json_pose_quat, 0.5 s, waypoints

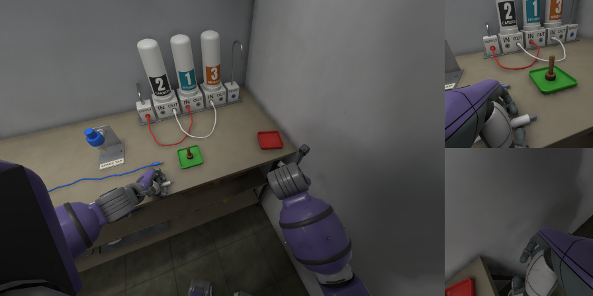R 477 -132 80, 76 24 -61, -14 -85 -51, 15, tips 17 26 107, 17 68 108, 6 43 74, -10 40 66. L 354 291 -3, 25 -37 -89, -83 -56 0, 15, tips 17 -26 106, 17 -68 108, 6 -44 75, -10 -41 66. Base. Head 14 52. Camera 131 18 589, 60 15 -79, 24 -97 0
{"right": {"position": [0.477, -0.132, 0.080], "rotation": [0.211, -0.880, 0.173, -0.389], "gripper": 0.015, "thumb": [0.017, 0.026, 0.107], "index": [0.017, 0.068, 0.108], "middle": [0.006, 0.043, 0.074], "ring": [-0.010, 0.040, 0.066]}, "left": {"position": [0.354, 0.291, -0.003], "rotation": [0.108, 0.860, -0.455, 0.204], "gripper": 0.015, "thumb": [0.017, -0.026, 0.106], "index": [0.017, -0.068, 0.108], "middle": [0.006, -0.044, 0.075], "ring": [-0.010, -0.041, 0.066]}, "base": [0.000, 0.000, 0.000], "head": [0.243, 0.909]}

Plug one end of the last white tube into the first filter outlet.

{"right": {"thumb": [0.017, 0.026, 0.106], "middle": [0.006, 0.043, 0.073]}, "left": {"position": [0.355, 0.291, -0.005], "rotation": [0.108, 0.860, -0.455, 0.205], "gripper": 0.007, "thumb": [0.017, -0.031, 0.106], "index": [0.018, -0.061, 0.108], "ring": [-0.010, -0.040, 0.067]}, "head": [0.241, 0.906]}
